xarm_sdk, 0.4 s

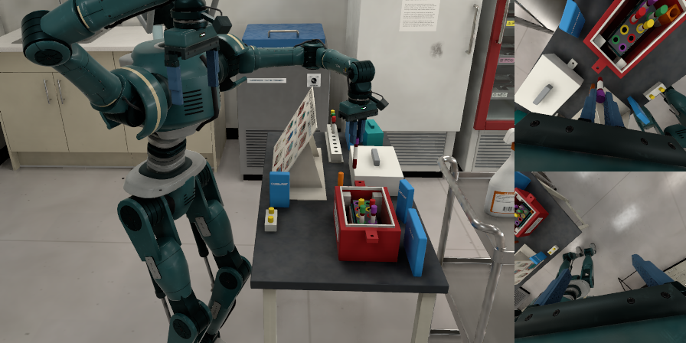R 345 -335 571, 0 0 -100, 0 -100 0, 110. L 482 275 252, 0 0 -100, -57 -82 0, 15. Base. Camera 915 -1107 880, -44 77 -46, 88 48 -2
right.set_servo_cartesian([344.6, -334.8, 570.8, 180.0, 0.0, 0.0])
right.set_gripper_position(850)
left.set_servo_cartesian([482.0, 274.8, 251.6, -180.0, 0.2, -34.8])
left.set_gripper_position(114)
base.move(0.0, 0.0, 0.0)

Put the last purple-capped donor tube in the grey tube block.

right.set_servo_cartesian([344.8, -334.8, 570.5, 180.0, 0.0, 0.0])
left.set_servo_cartesian([525.2, 192.6, 230.8, -179.9, -0.1, -34.9])
left.set_gripper_position(70)
